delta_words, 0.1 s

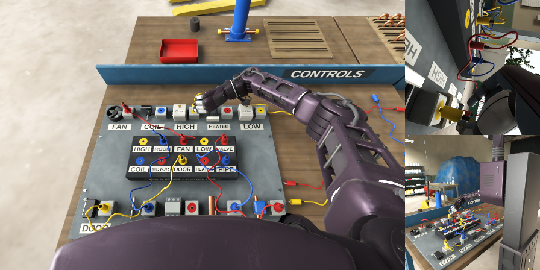R -20 526 397, -73 57 38, -52 -11 -85, 12, tips 12 22 104, 13 57 105, 5 37 58, -9 34 52, -18 33 47. Base. Head 0 62. Camera 609, 0 88 47, 100 0 0

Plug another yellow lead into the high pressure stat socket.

R left 2 up 1 away 2t500500500i500500500m500500502r500500502l500500500 E501500
